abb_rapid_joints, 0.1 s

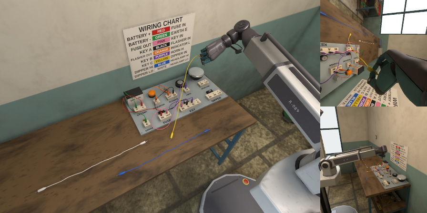R joints 7 100 145 57 -94 -141, 709 94 339, 60 42 -68, -57 82 -1, 0, tips 19 38 104, 20 57 104, 7 32 70, -8 29 64, -17 31 57. Torso joints 678. Base. Camera 97 568 841, 61 -23 -76, -38 -92 -3
MoveAbsJ [7.1,100.1,144.7,57.0,-93.5,-141.4], vmax, fine, tool0;
g_MoveTo 0.0;
Set_thumb [19.4,37.5,104.3];
Set_index [19.8,56.6,103.7];
Set_middle [6.7,32.2,69.9];
Set_ring [-7.8,28.8,64.1];
Set_little [-16.9,31.2,56.5];
Set_torso [677.6];
Set_base [0.0,0.0,0.0];

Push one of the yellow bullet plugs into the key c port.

Set_thumb [19.8,42.3,100.6];
Set_index [20.1,53.0,101.1];
Set_middle [6.6,32.3,70.3];
Set_ring [-8.2,28.8,63.3];
Set_little [-16.2,31.2,57.4];
Set_base [0.0,0.1,0.0];
